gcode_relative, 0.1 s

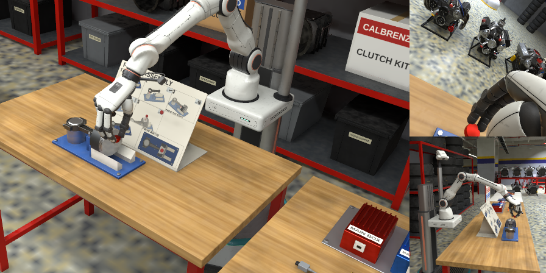R 807 -56 149, 0 2 -100, 99 -17 0, 19, tips 22 45 176, 33 86 178, 9 84 178, -14 60 80, -31 59 72. Camera 1856 952 1009, -73 -46 -50, -57 82 9

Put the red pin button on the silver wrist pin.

G91 G1 X-9.7 Y-21.9 Z6.1 A0.1 B0.1 C-2.8 S3.9
